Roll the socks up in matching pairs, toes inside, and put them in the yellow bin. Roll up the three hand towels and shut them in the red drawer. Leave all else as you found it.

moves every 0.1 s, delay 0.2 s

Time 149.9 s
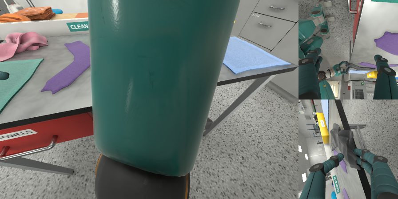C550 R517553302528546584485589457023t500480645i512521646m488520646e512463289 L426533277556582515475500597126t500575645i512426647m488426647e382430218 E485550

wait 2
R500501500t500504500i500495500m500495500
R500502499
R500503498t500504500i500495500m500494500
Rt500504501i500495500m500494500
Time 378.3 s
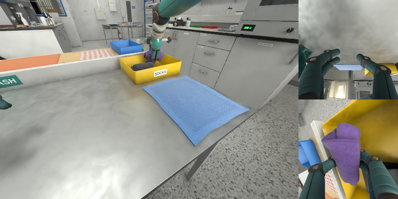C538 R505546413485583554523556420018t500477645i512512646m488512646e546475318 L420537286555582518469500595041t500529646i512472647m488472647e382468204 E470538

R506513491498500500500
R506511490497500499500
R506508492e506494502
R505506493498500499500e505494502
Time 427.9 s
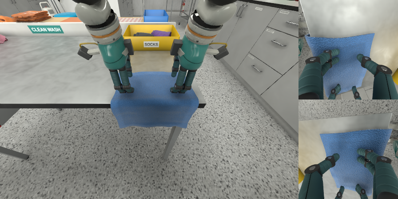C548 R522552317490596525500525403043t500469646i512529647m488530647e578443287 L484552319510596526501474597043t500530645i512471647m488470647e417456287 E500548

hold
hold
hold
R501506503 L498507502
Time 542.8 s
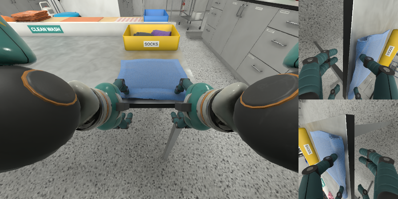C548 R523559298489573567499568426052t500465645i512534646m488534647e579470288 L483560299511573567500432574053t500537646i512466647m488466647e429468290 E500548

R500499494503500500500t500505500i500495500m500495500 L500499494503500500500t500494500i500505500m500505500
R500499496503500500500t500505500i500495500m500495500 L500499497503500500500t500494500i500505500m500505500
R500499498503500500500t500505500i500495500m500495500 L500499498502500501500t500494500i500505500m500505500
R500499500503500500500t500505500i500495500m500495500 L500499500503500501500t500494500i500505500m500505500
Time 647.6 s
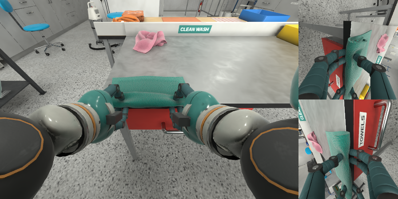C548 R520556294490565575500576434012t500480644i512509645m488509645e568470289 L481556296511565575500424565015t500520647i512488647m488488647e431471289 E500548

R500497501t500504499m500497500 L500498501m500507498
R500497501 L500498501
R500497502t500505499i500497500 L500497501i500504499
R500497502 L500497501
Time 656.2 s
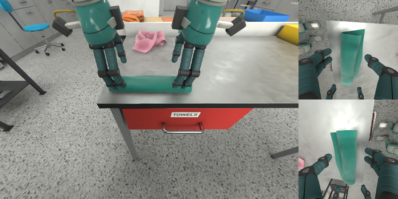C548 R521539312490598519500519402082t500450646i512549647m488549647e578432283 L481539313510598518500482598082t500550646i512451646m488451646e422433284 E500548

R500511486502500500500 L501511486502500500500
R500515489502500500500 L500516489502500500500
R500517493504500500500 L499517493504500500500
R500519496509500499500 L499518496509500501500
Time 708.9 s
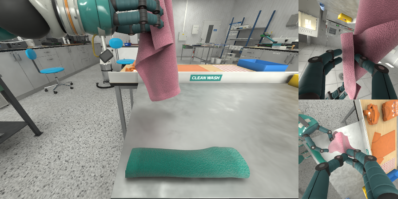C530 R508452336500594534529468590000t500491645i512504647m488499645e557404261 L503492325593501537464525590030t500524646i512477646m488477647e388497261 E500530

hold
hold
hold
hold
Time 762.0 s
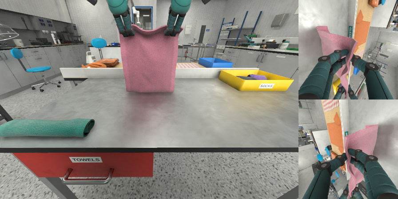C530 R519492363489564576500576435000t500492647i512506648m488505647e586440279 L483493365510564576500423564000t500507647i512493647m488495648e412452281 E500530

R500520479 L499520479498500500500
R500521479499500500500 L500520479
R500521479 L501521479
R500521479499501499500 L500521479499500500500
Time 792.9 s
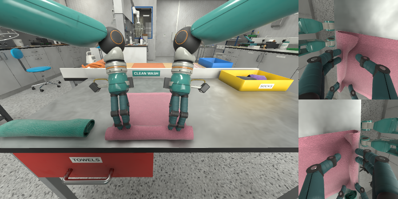C530 R519556311488594467496466406035t500473645i512525647m488525646e577471285 L482556312511594467496534594034t500527645i512475646m488475647e423478285 E500530

R500503505513499500500e505486499 L500502504513501501500
R500503503513498500500 L500503503512501501500
R500503502511498500500 L500503502511501500500
R499502502507499500500 L500503502507502500500
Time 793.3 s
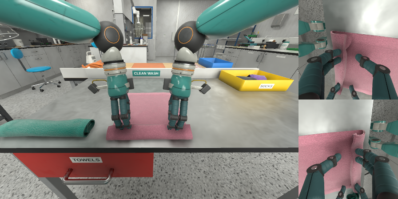C530 R519557313489598485498485401034t500474645i512525647m488525646e580465285 L482557315510598485498515599034t500526645i512475646m488475647e418475284 E500530

R499500503503499500500 L500501502503502500500
R500496502504499500500 L500496501504501500500
R500491499506500500500 L500490499506500500500
R500487497508500499500 L500487498507500500500
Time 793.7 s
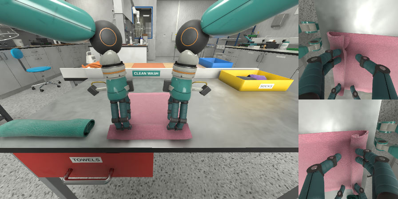C530 R519557314489599494500494400034t500474645i512525647m488525646e581463285 L482558316510599494500506600034t500526645i512475646m488475647e416474283 E500530

R500488498508500500500 L500488497507500500500e494486498
R500493499 L500493498505500500500e496489499
R500498500501500500500
hold
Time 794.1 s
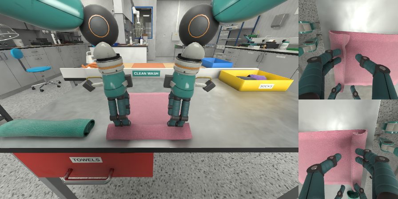C530 R519553314489599505500505400034t500474645i512525647m488525646e583457284 L482553315510599505500495600034t500526645i512475646m488475647e413469283 E500530

R500499500
hold
hold
hold
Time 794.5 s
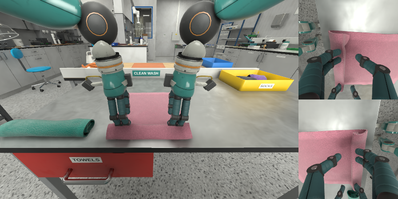C530 R519552313490599505500505400034t500474645i512525647m488525646e583456283 L482553315510599505500495600034t500526645i512475646m488475647e413468282 E500530

L501500499
hold
L500499500
hold
hold
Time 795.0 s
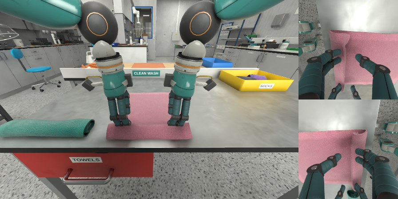C530 R519552313490599505500505400034t500474645i512525647m488525646e583456283 L482553315510599505500495600034t500526645i512475646m488475647e413468283 E500530

R501499496502500500500t500491500i500508500m500508500 L499499496502500500500t500508500i500491500m500491500
R502497491505500500500t500485500i500515500m500515500e502489497 L497497491504500500500t500515500i500485500m500485500
R503495486507500500500e503485496 L496495485507500500500
R502495483508500500500 L496495482508500500500
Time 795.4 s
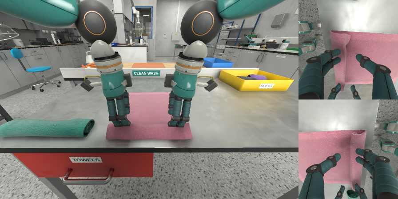C530 R519552312490599507500507400041t500470646i512528647m488528646e583456283 L482552314510599507500493600041t500530646i512471647m488472647e412467282 E500530

R502498482509500500500 L497499481508500500500
R502499483510500500500 L498500482509500500500
R501503482510500500500 L499504481510500500500
R500508483510500500500 L499508481510500500500
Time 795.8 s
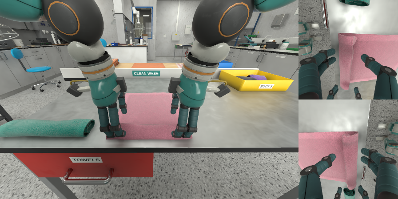C530 R520551306490598518500518402062t500460645i512539647m488539646e585450282 L480551308510598517500482598063t500541645i512461646m488461647e408465280 E500530

R499512486510500500500 L499511485510500500500
R500514490511500500500 L500514490510500500500
R500516494513500500500 L500517494512500500500
R500517498515500500500 L500518497514500500500
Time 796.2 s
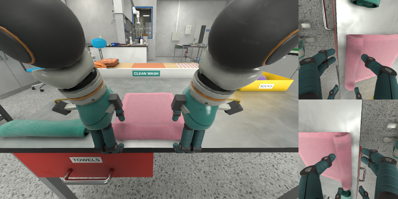C530 R521554299490593534500534406063t500459645i512540647m488540646e586453282 L480554300511593534500466594064t500541645i512460646m488460647e406468279 E500530

R499518499514500500500 L500518499514500500500
R499518500511500500500 L500518500512500500500
R500514500508500500500 L501515500508500500500
R500510500505500500500 L501510500505500500500
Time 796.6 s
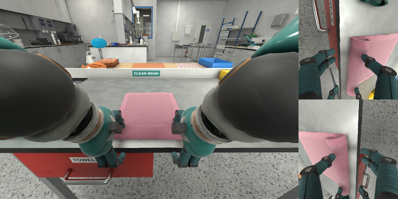C530 R520562298490585552500552415063t500459645i512540647m488540646e584465284 L480562299511585552500448585064t500541645i512460646m488460647e407478279 E500530

R500506500 L500505500
hold
hold
hold
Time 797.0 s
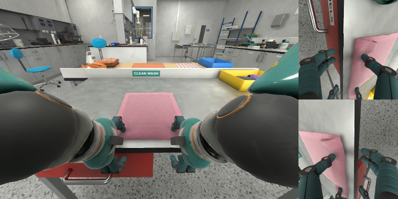C530 R520566298490582557500557418063t500459645i512540647m488540646e582472284 L480566299511582557500443582064t500541645i512460646m488460647e408484279 E500530

hold
hold
L499501501
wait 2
Rt500499500
hold
R500500499501500500500t500504500i500496500m500496500 Lt500496500i500504500m500504500
R500500495503500500500t500505500i500495500m500495500 L500500495503500500500t500495500i500505500m500505500
R500500490504500500500t500505500i500495500 L500500491505500500500t500495500i500505500m500505500
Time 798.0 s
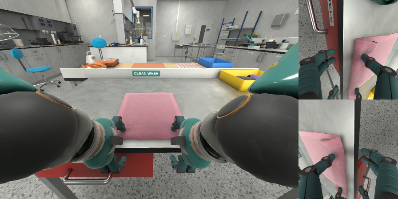C530 R520566298490582557500557418064t500459645i512540647m488540646e582472284 L480566299511582557500443582064t500541645i512460646m488460647e408484279 E500530

R500500489505500500500t500505500i500495500m500495500 L500500489505500500500t500495500i500505500m500505500
R500500489506500500500t500505500i500495500m500495500 L500500490505500500500t500495500i500505500m500505500
R500500491506500500500t500505500i500495500m500495500 L500500491505500500500t500495500i500505500m500505500
R500500492505500500500t500505500i500495500m500495500 L500499492506499500500t500495500i500505500m500505500
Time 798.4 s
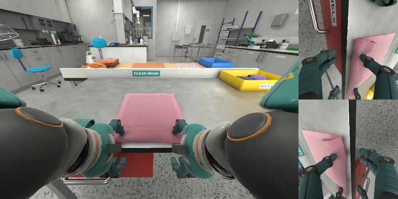C530 R520565295489578561500562421055t500463646i512535647m488535646e581476284 L480566297511578561500438579054t500537645i512465646m488465647e408487278 E500530

R500499493505501500500t500505500i500495500m500495500 L500499493505499500500t500495500i500505500m500505500
R500499494505501500500t500505500i500495500m500495500 L501499494505500500500t500495500i500505500m500505500e506505501
R499499496505500500500t500505500i500495500m500495500 L500499497505500500500t500495500i500505500m500505500e506504501
R500499498504500500500t500506500i500495500m500495500 L500499499504500500500t500495500i500505500m500505500e504505500
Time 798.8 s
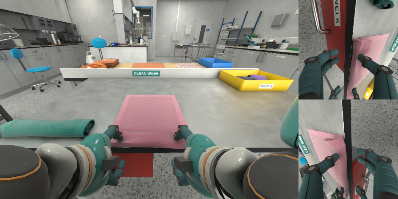C530 R521565291490573567500568427044t500468646i512529647m488530646e579481284 L480565293510573567500432574043t500531646i512471647m488471647e410492277 E500530

R500499499504500500500t500506500i500495500m500495500 L500500499504500500500t500495500i500505500m500505500
R500499500505500500500t500506500i500495500m500495500 L500499500505500500500t500495500i500505500m500505500
R500499501505500500500t500506500i500495500m500495500 L500499501505500501500t500495500i500505500m500505500
R500499501504500500500t500506500i500495500m500495500 L500499501504500501500t500495500i500505500m500505500
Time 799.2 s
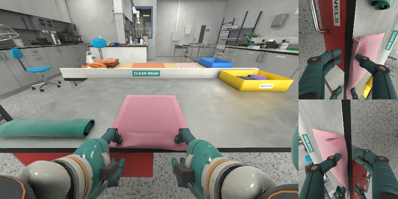C530 R520564290490568572500573431032t500474646i512524647m488524646e577483284 L480565292511568572500428569032t500525646i512476647m488477647e412494278 E500530

R500499501t500506500i500495500m500495500 L500498501502500500500t500495500i500505500m500505500
R500498501501500500500t500506499i500495500m500495500 L500498501t500495500i500505500m500505500
R500497501t500506499i500495500m500495500 L500497501t500495500i500505500m500505500
R500497500t500506500i500495500m500495500 L500497501t500495500i500505500m500505500
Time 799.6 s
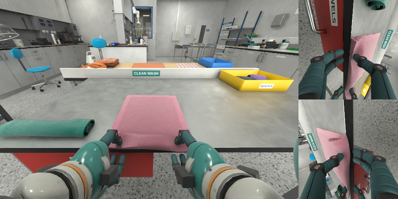C530 R520564291490564576500576435022t500480646i512519647m488519646e576485284 L480564292510564576500424565022t500520646i512481647m488481647e413495277 E500530

R500497500t500505500i500495500m500495500 L500496501t500495500i500505500m500505500
R500496501t500503500i500497500m500498500 L500496501t500499500i500501500m500501500
Rt500505498i500495498m500496499 L500497501t500495498i500503499m500503499
R500497501t500509496i500492497m500493498 L500498501t500492497i500506498m500506498
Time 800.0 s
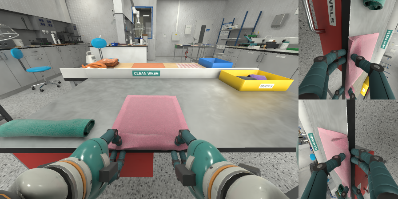C530 R520562291490564576500577436012t500485646i512515647m488514647e576484284 L480563293510564576500424565009t500514646i512487647m488488647e412494278 E500530

Rt500510496i500491497m500493497
L500499500
Lt500495498m500504499
Rm500496499 Li500504499
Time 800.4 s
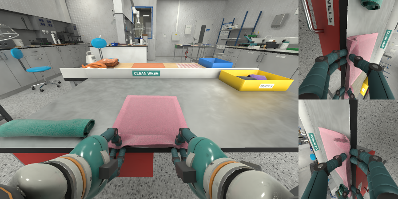C530 R520561291490564576500577436004t500489645i512511646m488511646e577483284 L480562293510564576500424565002t500510644i512491646m488491646e412493278 E500530

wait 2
R500497502496500500500 L499497501497500500500t500494498
R500494503492500500500t500506498 L499494502492500500500m500504498
R501491505487500500500e510470501 L500491504487500500500i500504498
R501491505484500500500m500496498 L501491505484500500500i500505498
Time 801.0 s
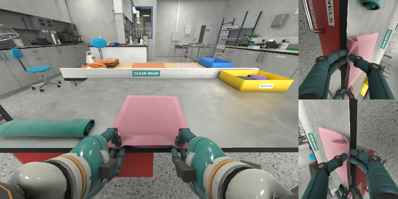C530 R520561292490566575500575434003t500490644i512510646m488510646e577482284 L480561293510566575500425566001t500510644i512491646m488491646e412492278 E500530

R500491506482500500500m500495498 L501491505483500500500
R500493506481500500500i500494498 L500493506482500500500
R500494506482500500500 L500494506482500500500
R501495506482499500500 L500494505482501500500
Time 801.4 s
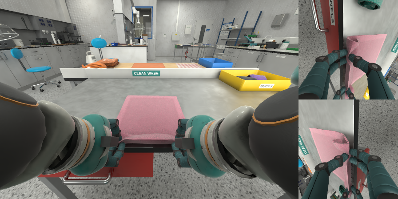C530 R521558293490578561500562421002t500491644i512510646m488510646e583469284 L480558295510578561500438579001t500509645i512491646m488491646e408481279 E500530

R501495506482499500500t500505498 L500495506482501500500
R500496506482500500500 L500495507482500500500i500505498
R500497506481501500500 L500496506481499500500t500496498
R501497506481501500500 L500497506482499499500
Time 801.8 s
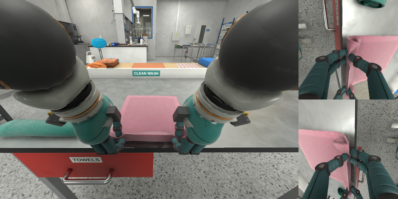C530 R521555295489593535500535406001t500491644i512510647m488509646e586457282 L480555297510593535501465594001t500509644i512491646m488491646e406471279 E500530

R501497506482500500500 L500497506482499499500
R500498506482501500500e496500501 L499498507482499500500
R500499506481501500500e496508502 L500498507482499500500t500495498m500505498
R500499506481501500500e498515503 L500499507482499499500
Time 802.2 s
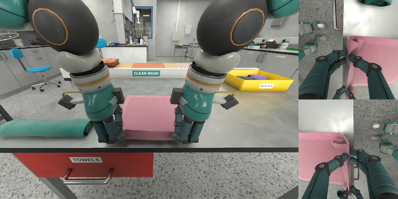C530 R521554298489599509499509400001t500492644i512510647m488509646e585452282 L480554299510599509499491600001t500508644i512491646m488491646e407467280 E500530

R501499505482501501500e497519504 L500500507482499499500
R501500506482501501500 L500499507482499500500
R500500507482501501500 L500499508482499500500
R500501507482502500500 L500502508482499499500
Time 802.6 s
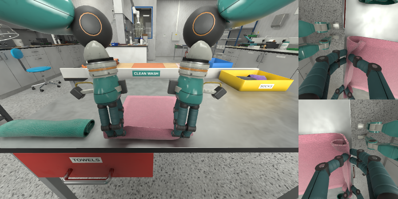C530 R521553300489598482497482402000t500492644i512511647m488509646e584457283 L480554302511598482497518598000t500508644i512490646m488491646e411470282 E500530

R500503508482502501500 L500503509483498499500e523515506
R500504509482502501500t500503499 L499503510483498499500e527516506
R500505509482502501500 L500504511483498499500e532520505
R501505510483502501500 L500506512484498499500
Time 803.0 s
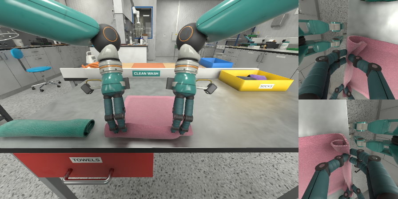C530 R520553303487589457495456410000t500493644i512511647m488509646e579468285 L480554305513589457496544590000t500508644i512490646m488491646e419476284 E500530

R501505510487502501500 L499506511488498500500
R500504507492502500500 L499504508491498500500
R500502503496501500500
L500501501499500500500
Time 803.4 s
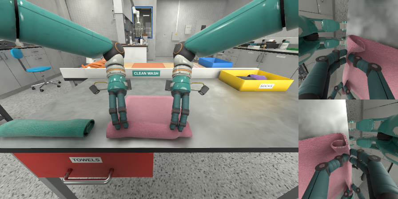C530 R520555307484576437494436424000t500493644i512511647m488509646e566481286 L480555309515577438494564577000t500508644i512490646m488490646e434485285 E500530

hold
hold
R501501501501500499500 L500501500501500500500
R501500503505499499500t500500499i500497498m500499499 L499500502505500501500t500499499i500503498m500503498
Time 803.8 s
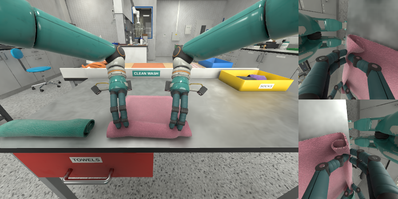C530 R520555308483574435494433426000t500493644i512511647m488509646e562484286 L480556310516574434494567574000t500508644i512490646m488490646e439488285 E500530

R501499505510499499500t500491501i500505499m500506500 L498499505510501501500t500508501i500495500m500495500
R501498505513499499500t500483502i500513500m500514501 L498498505513502501500t500517502i500486500m500486500
R501499504513498499500t500482502i500515500m500516501e517478501 L500498504513501501500t500518502i500484501m500485501
R500499504513498499500t500487501i500512500e514479501 L501498504512501501500t500514501m500487500
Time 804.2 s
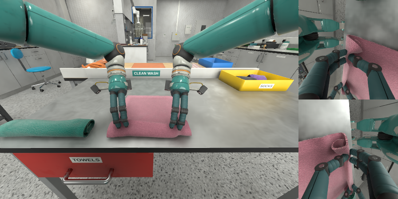C530 R520556309485577438494437423001t500492643i512511647m488509646e566480286 L480556311515577438494563577001t500508643i512490646m488490646e435485285 E500530

R499499505512499500500i500506500e513482500 L500499504512501500500t500506500m500493500
R500499505512499500500t500498500 L500500504512501500500m500497500e485485499
R500499505513499499500 L500500505513501501500
R500500505513499499500 L500500505513501501500
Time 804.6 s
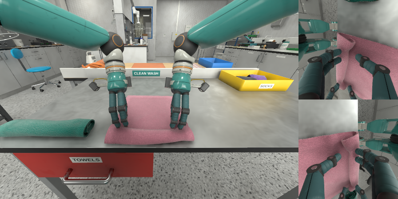C530 R521555311487588454495453412034t500474645i512525647m488524647e573472286 L480556313513588454495547588034t500526646i512475647m488476647e426479285 E500530

R500502505512498500500 L500501504512501500500
R500501505513498500500 L500501504512502500500
R499502504513499499500 L500502504512502501500
R500502503512499499500 L500502502512501501500
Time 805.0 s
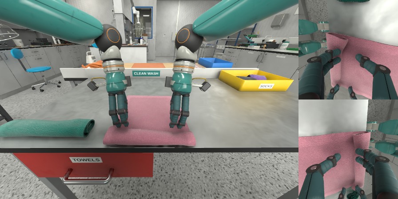C530 R521556314488596473497473404036t500473645i512526647m488526647e577466286 L480556316512596474497527596036t500527645i512474647m488474647e421474285 E500530

R499501503511498500500 L501501502512501500500
R500501503507499500500 L501501502
R500500502503499500500 L500501502502501500500
R500499501501499500500e498495500 L500499501501501500500
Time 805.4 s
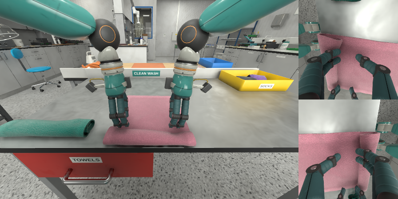C530 R521557316489599491499491400036t500473645i512526647m488526647e579461285 L480557317510599491499509600036t500527645i512474647m488474647e417470284 E500530

R500496500502499500500 L500496500502501500500
R499493499504500500500 L500493499504500500500
R500491499505500500500 L500492498505500500500
R500490499505500500500 L500490498505500500500
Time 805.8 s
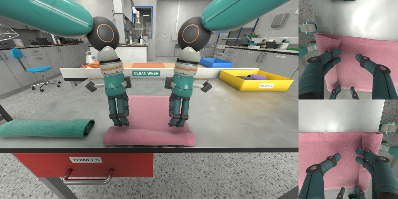C530 R521556316490599495500495400036t500473645i512526647m488526647e579458284 L480556318510599495500506600036t500527645i512474647m488474647e416469283 E500530

R500490499505500500500 L500490499505500500500e495487498
R500493499504500500500 L500492499504500500500
R500495499503500500500 L500495499503500500500
hold
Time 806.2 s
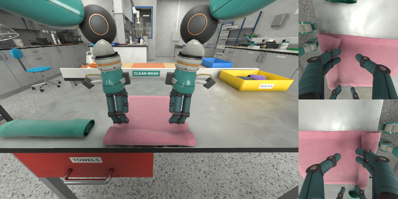C530 R521552316489599501500501400036t500473645i512526647m488526647e581453283 L480553318510599501500499600036t500527645i512474647m488474647e414465283 E500530

hold
L500500500
hold
R500499499501500500500t500496500i500504500m500504500 Lt500504500i500496500m500496500
R500498496502500500500t500489500i500511500m500511500 L500499496502500500500t500511500i500489500m500489500
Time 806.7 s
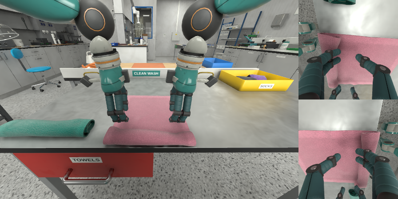C530 R520551316489599505500505400036t500473645i512526647m488526647e581452283 L480551317510599505500495600036t500527645i512474647m488474647e413464282 E500530

R500498491504500500500 L501498490504500500500
R500498485506500500500 L502497484506500500500
R499498480507500500500e498483497 L502497480507500500500
R499498480508500499500 L502498479507500500500m500499500
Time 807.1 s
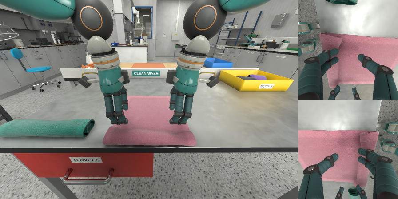C530 R520550315489599507500507400047t500467646i512531647m488532647e582450282 L480551316510599507500493600048t500533645i512468647m488468647e412463282 E500530

R499499480508500499500 L501500480507500500500
R500501480509500500500 L501501481509500500500
R501503480510500500500 L500503480510500501500
R500507479512500500500 L500508479511500501500
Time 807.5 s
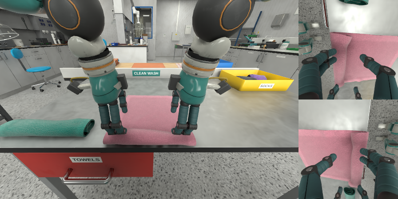C530 R520549305490598519500519402057t500462645i512536647m488537647e581443281 L481549307511598519500481598057t500538645i512463647m488463647e409460281 E500530

R499511479513500500500 L500512479513500500500
R498514482513500501500 L500515483513500500500
R499516487514501501500 L500516488513500500500
R500517493515501500500 L500517494515500500500
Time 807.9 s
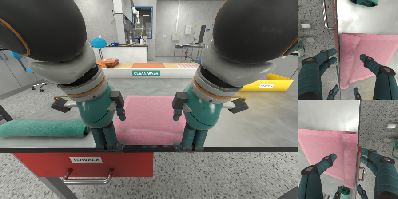C530 R521552296490593535501535406057t500462645i512536647m488537647e581447282 L481552299510593535501464593057t500538645i512463647m488463647e409464281 E500530

R500518497516500500500 L500518497516500500500
R499518500515500500500 L500519500515500500500e511530500
R499518500513500500500 L500519501513500500500e510527499
R500516500510500500500 L500516500509500499500
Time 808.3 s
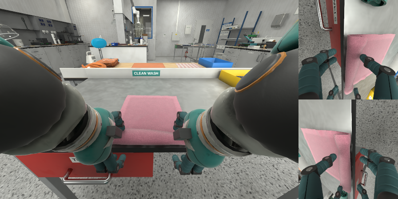C530 R520559293490583555500555416057t500462645i512537647m488537647e577462285 L481559295510583555501445584057t500538645i512463647m488463647e411476282 E500530

R500512500506500500500 L500511500505500499500
R500507500 L500506500503500500500
hold
hold
